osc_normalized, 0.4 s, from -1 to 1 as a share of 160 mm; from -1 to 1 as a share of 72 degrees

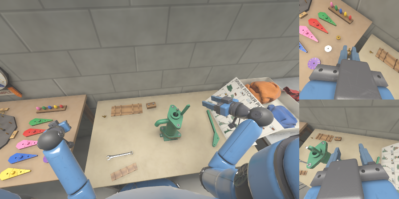R 475 -375 341, 79 36 -50, 42 -91 0, 60. L 472 436 248, 67 37 -64, 49 -87 0, 15. Base. Camera 106 -8 856, 63 -7 -78, -11 -99 0

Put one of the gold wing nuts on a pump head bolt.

[0.000, 0.000, 0.000, 0.000, 0.000, 0.000, -0.26, 0.006, -0.032, 0.003, 0.000, 0.003, -0.004, 0.78, -0.001, 0.003, 0.000]
